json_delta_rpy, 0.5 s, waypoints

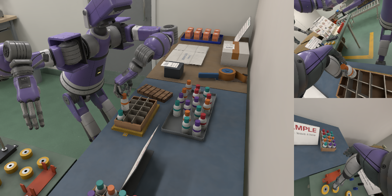R 330 -540 274, 0 0 -100, 86 -50 0, 96, tips 15 -12 123, 21 106 124, 4 106 125, -13 107 122. L 355 -137 161, 1 0 -100, 57 82 0, 16, tips 15 -31 124, 24 -61 125, 6 -63 125, -10 -42 57. Base. Camera 1017 -839 741, -51 68 -53, 81 59 -2

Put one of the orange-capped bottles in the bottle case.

{"right": {"position": {"x": 0.4, "y": 0.4, "z": -0.4}, "rotation": {"roll": 0.0, "pitch": 0.1, "yaw": 0.0}}, "left": {"position": {"x": -3.4, "y": 1.5, "z": -14.2}, "rotation": {"roll": -1.3, "pitch": -0.5, "yaw": 0.1}, "grip": 0.02, "thumb": {"thumb_x": 1.2, "thumb_y": -14.4, "thumb_z": -4.0}, "index": {"index_x": -1.8, "index_y": 7.8, "index_z": -1.9}, "middle": {"middle_x": 0.6, "middle_y": 6.6, "middle_z": -2.2}, "ring": {"ring_x": 0.0, "ring_y": 0.4, "ring_z": 0.2}}, "base": {"forward": 0.1, "left": -0.1, "turn_left": 0.0}}
